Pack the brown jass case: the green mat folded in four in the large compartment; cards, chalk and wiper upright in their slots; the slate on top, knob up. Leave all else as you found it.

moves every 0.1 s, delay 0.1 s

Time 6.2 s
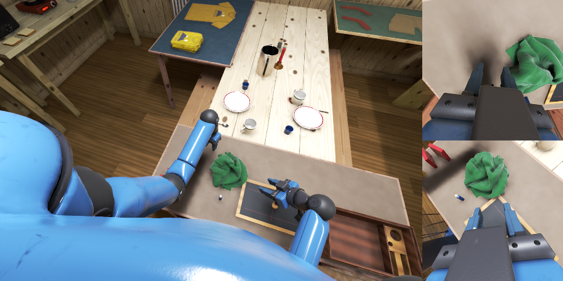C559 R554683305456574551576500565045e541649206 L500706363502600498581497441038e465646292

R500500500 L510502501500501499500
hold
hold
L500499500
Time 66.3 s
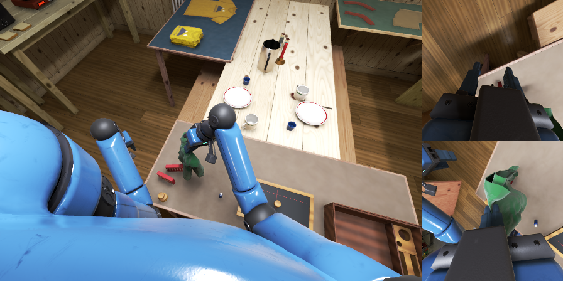C559 R476648328450586503579545542004e535642267 L406676340489598516579499561050e447652267

hold
hold
hold
B500499499
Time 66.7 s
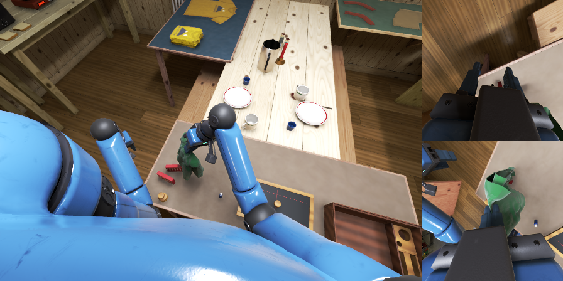C559 R476648328450586503579545542004e535642267 L406676340489598516579499561050e447652267

B499494495
B499485489
B498475482
B497467476
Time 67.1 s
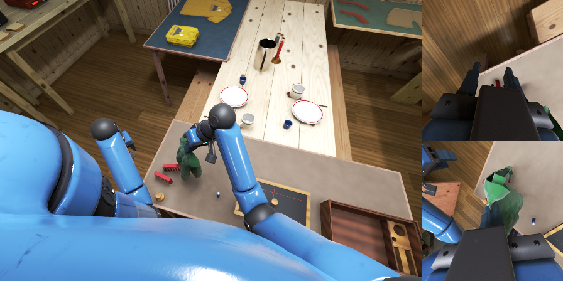C559 R477648327450587503579544542004e535642267 L407677340490598516579499561050e447652266

B496460471
B495454466
B494448461
B494444458
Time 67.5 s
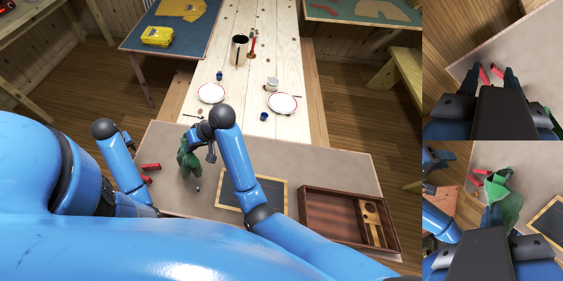C559 R476648327450586503579545542004e531642268 L406677340489598516579499561050e443652267

B493441456
B493440455
B492439454
B493440455
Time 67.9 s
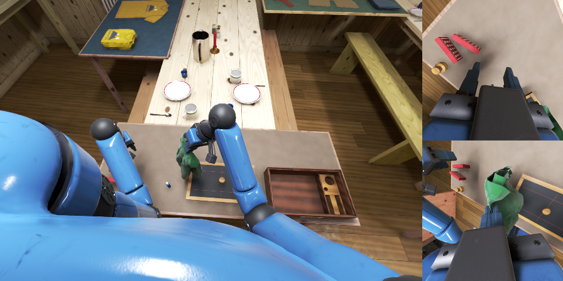C559 R476648327450586503579545542004e531642268 L406677340489598516579499561050e443652267

B493441456
B494445459
B494450462
B495455466
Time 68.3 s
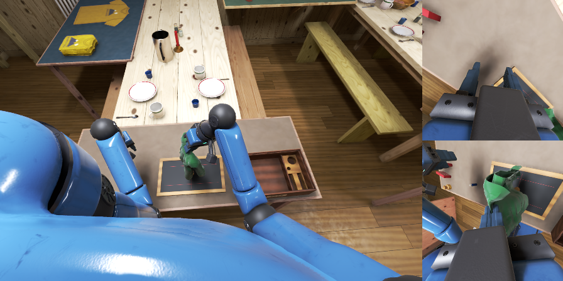C559 R476647328449586503579545542004e531642268 L405676340489598516579499561050e443652267

B496462471
B497469477
B498478483
B499486490
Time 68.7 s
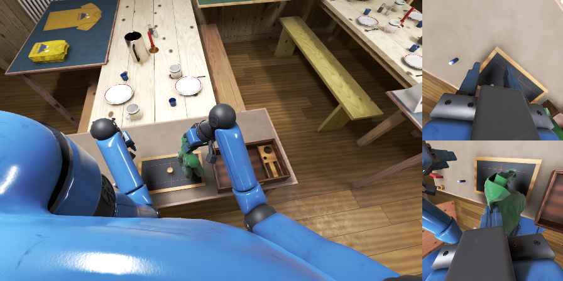C559 R476647328449586503579545542004e532642268 L405676340489598516579499561050e444652267

B500495496
hold
hold
hold
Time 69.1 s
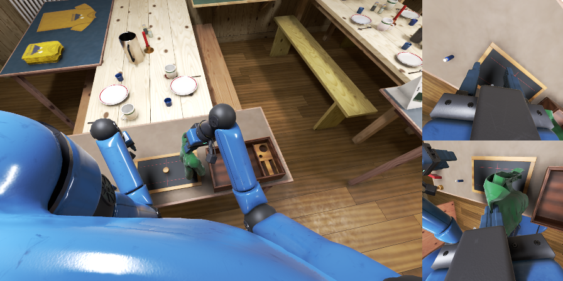C559 R476648328450586503579545542004e535642267 L406676340489598516579499561050e447652267

hold
hold
hold
L500500500
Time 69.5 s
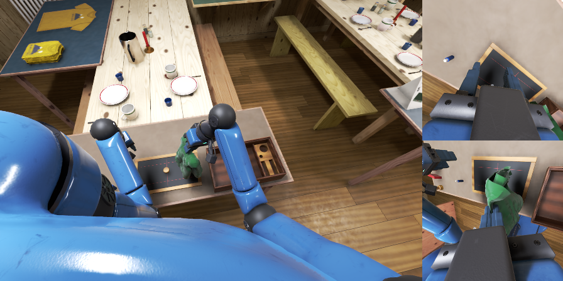C559 R476647328450586503579545542004e534642267 L406676340489598516579499561050e446652267

hold
hold
hold
hold
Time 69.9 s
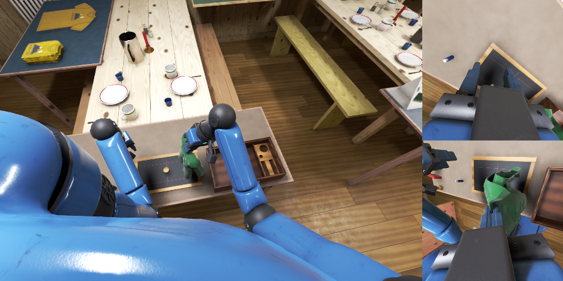C559 R476648328450586503579545542004e535642267 L406677340489598516579499561050e447652267

hold
hold
hold
hold
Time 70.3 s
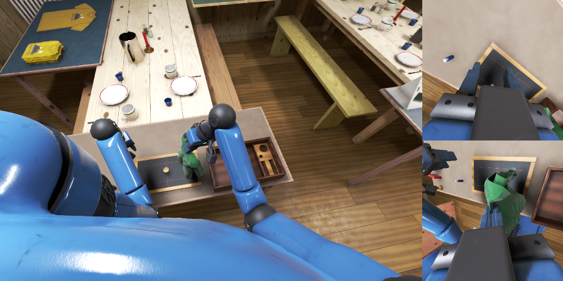C559 R476648328450586503579545542004e535642267 L406676340489598516579499561050e447652267

hold
hold
hold
hold
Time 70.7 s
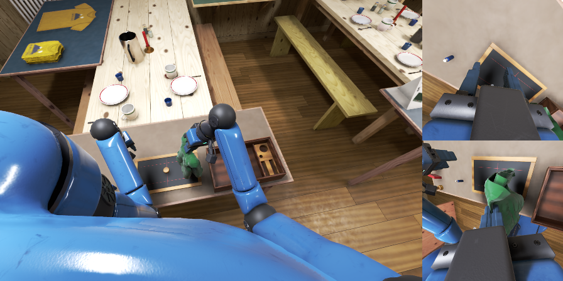C559 R476648328450586503579545542004e535642267 L406677340489598516579499561050e447652267

hold
hold
hold
hold
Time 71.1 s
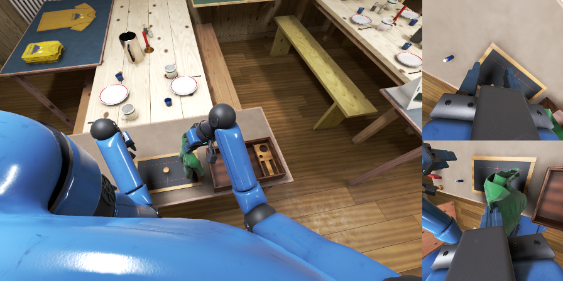C559 R476648328450586503579545542004e535642267 L406677340489598516579499561050e447652267

hold
hold
hold
hold
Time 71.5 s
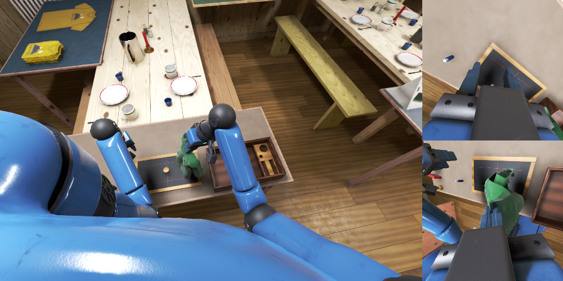C559 R476648328450586503579545542004e535642267 L406677340489598516579499561050e447652267

hold
hold
hold
hold
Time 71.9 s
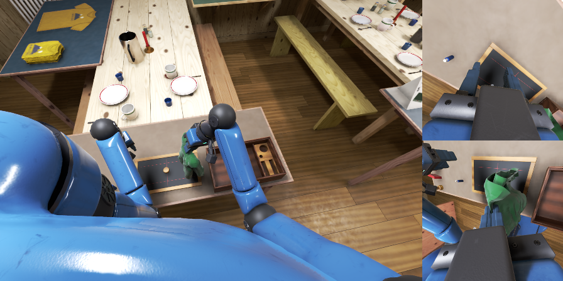C559 R476648328450586503579545542004e535642267 L406677340489598516579499561050e447652267

hold
hold
hold
hold
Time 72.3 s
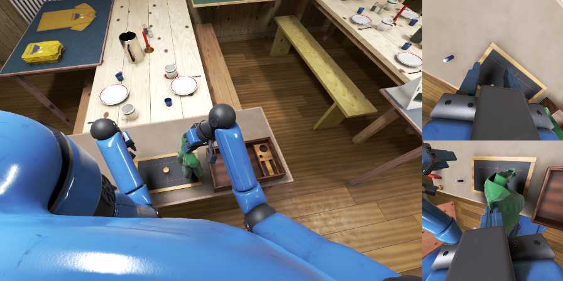C559 R476648328450586503579545542004e535642267 L406677340489598516579499561050e447652267

hold
hold
hold
hold
